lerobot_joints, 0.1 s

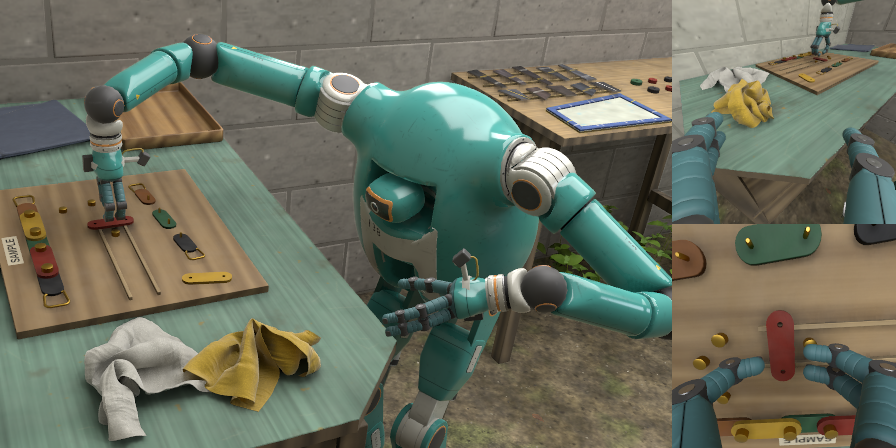R joints 98 87 -81 84 -78 83 131, 522 -440 48, 1 1 -100, 38 92 1, 37, tips 0 -28 130, 12 27 131, -12 27 131. L joints 5 62 18 134 -74 47 -130, 400 204 104, 47 -82 -33, -88 -47 -8, 126, tips 0 75 145, 12 -74 147, -12 -74 147. Torso joints 436. Base. Camera 1355 812 850, -69 -55 -48, -66 75 9
{"right_j1.pos": 97.6, "right_j2.pos": 86.8, "right_j3.pos": -80.6, "right_j4.pos": 83.8, "right_j5.pos": -77.8, "right_j6.pos": 83.3, "right_j7.pos": 130.9, "right_grip.pos": 30, "right_thumb_x.pos": 0.0, "right_thumb_y.pos": -27.8, "right_thumb_z.pos": 129.7, "right_index_x.pos": 11.5, "right_index_y.pos": 26.7, "right_index_z.pos": 131.0, "right_middle_x.pos": -11.5, "right_middle_y.pos": 26.7, "right_middle_z.pos": 130.9, "left_j1.pos": 5.1, "left_j2.pos": 62.4, "left_j3.pos": 18.1, "left_j4.pos": 133.9, "left_j5.pos": -74.1, "left_j6.pos": 46.9, "left_j7.pos": -129.7, "left_grip.pos": 100, "left_thumb_x.pos": 0.0, "left_thumb_y.pos": 75.1, "left_thumb_z.pos": 145.4, "left_index_x.pos": 11.5, "left_index_y.pos": -74.1, "left_index_z.pos": 146.5, "left_middle_x.pos": -11.5, "left_middle_y.pos": -74.1, "left_middle_z.pos": 146.5, "t1.pos": 435.9, "forward.pos": 0.0, "left.pos": 0.0, "turn_left.pos": 0.0}

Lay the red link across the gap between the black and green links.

{"right_j1.pos": 96.7, "right_j2.pos": 86.9, "right_j3.pos": -80.8, "right_j4.pos": 84.3, "right_j5.pos": -78.0, "right_j6.pos": 82.2, "right_j7.pos": 130.8, "right_grip.pos": 30, "right_thumb_x.pos": 0.0, "right_thumb_y.pos": -27.8, "right_thumb_z.pos": 129.8, "right_index_x.pos": 11.5, "right_index_y.pos": 26.8, "right_index_z.pos": 130.9, "right_middle_x.pos": -11.5, "right_middle_y.pos": 26.8, "right_middle_z.pos": 130.8, "left_j1.pos": 5.1, "left_j2.pos": 62.4, "left_j3.pos": 18.0, "left_j4.pos": 133.9, "left_j5.pos": -74.1, "left_j6.pos": 46.9, "left_j7.pos": -129.7, "left_grip.pos": 100, "left_thumb_x.pos": 0.0, "left_thumb_y.pos": 75.2, "left_thumb_z.pos": 145.4, "left_index_x.pos": 11.5, "left_index_y.pos": -74.1, "left_index_z.pos": 146.5, "left_middle_x.pos": -11.5, "left_middle_y.pos": -74.1, "left_middle_z.pos": 146.5, "t1.pos": 435.9, "forward.pos": 0.2, "left.pos": 0.1, "turn_left.pos": 0.0}
